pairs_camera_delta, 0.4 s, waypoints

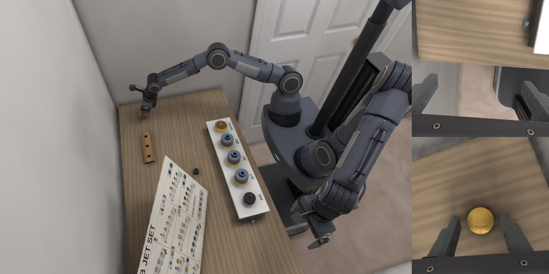R -330 -127 1305, -42 55 72, 0 -80 61, 52. L 308 287 794, -9 62 78, -25 -77 59, 110. Base. Camera 1812, 0 -61 -79

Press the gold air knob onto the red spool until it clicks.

R: position x=+0 y=+6 z=+8 grip=-40 | L: position x=+0 y=+0 z=+0 | base forward=+0 left=+0 turn_left=+0.0
